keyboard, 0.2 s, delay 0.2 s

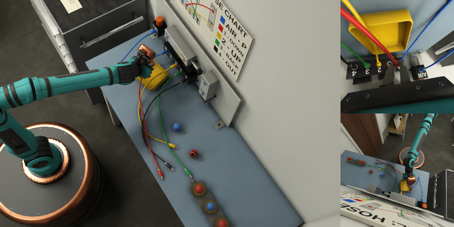R -68 1498 880, 45 66 60, -80 0 60, 13. Camera 1600, 2 92 39, 100 -2 0

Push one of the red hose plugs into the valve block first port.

> d18 f9 w10 e5 x13
